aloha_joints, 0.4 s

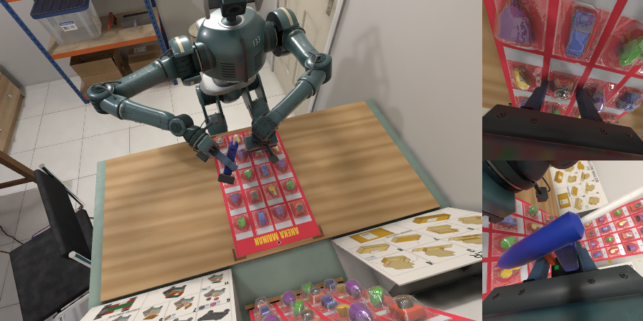R joints 110 73 -108 121 -121 25 -31, 536 -208 995, 79 49 -37, 47 -8 88, 45. L joints 99 -4 -100 64 -64 91 58, 437 -75 866, -25 3 -97, -14 -99 1, 54. Torso joints 275. Base. Camera 904 -301 1661, -49 16 -86, 39 92 -5
[1.728, -0.074, -1.753, 1.123, -1.124, 1.594, 1.016, 0.49, 1.913, 1.268, -1.880, 2.120, -2.117, 0.434, -0.549, 0.41, 0.275, 0.000, 0.000, 0.000]

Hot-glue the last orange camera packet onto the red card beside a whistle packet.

[1.775, -0.072, -1.722, 1.112, -1.095, 1.644, 1.018, 0.49, 1.915, 1.269, -1.880, 2.122, -2.116, 0.436, -0.549, 0.39, 0.275, 0.000, 0.000, 0.000]
